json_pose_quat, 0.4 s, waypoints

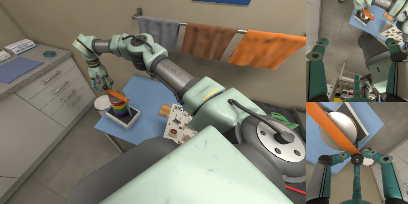R 643 -51 1066, -1 0 -100, 68 74 -1, 39, tips 0 -28 147, 24 14 147, -24 13 147. L 478 70 1532, 0 0 -100, 0 -100 0, 142, tips 0 82 147, 71 -41 147, -71 -41 147. Base. Head -32 52. Camera 92 -40 1531, 52 -33 -79, -53 -85 0
{"right": {"position": [0.643, -0.051, 1.066], "rotation": [0.004, -0.363, -0.932, 0.003], "gripper": 0.039, "thumb": [0.000, -0.028, 0.147], "index": [0.024, 0.014, 0.147], "middle": [-0.024, 0.013, 0.147]}, "left": {"position": [0.478, 0.070, 1.532], "rotation": [0.000, 1.000, 0.000, 0.000], "gripper": 0.142, "thumb": [0.000, 0.082, 0.147], "index": [0.071, -0.041, 0.147], "middle": [-0.071, -0.041, 0.147]}, "base": [0.000, 0.000, 0.000], "head": [-0.558, 0.908]}

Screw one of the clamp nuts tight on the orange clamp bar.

{"right": {"position": [0.642, -0.051, 1.066], "rotation": [0.004, -0.088, -0.996, 0.004], "thumb": [0.000, -0.027, 0.147]}}
